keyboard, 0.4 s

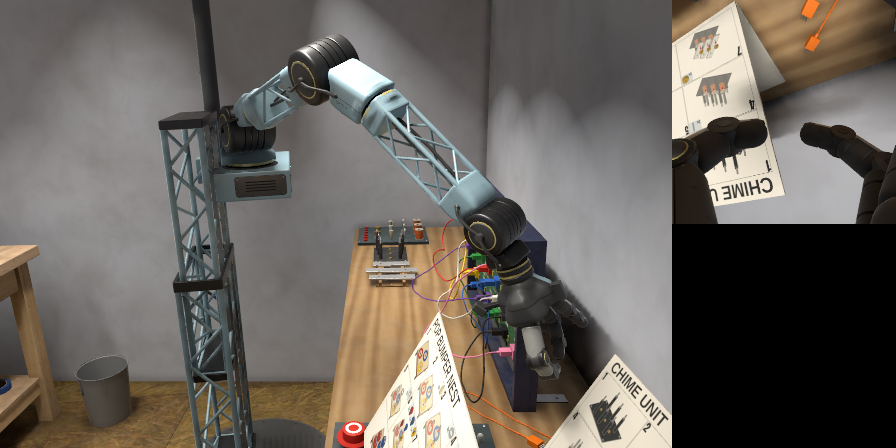R 373 529 858, 39 91 -15, 50 -8 86, 29, tips 0 -27 158, 30 122 159, 0 25 160, -30 125 157. Base. Camera 753, -1 28 96, 100 5 0

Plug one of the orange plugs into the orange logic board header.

> d22 f71 w19 e4 x1
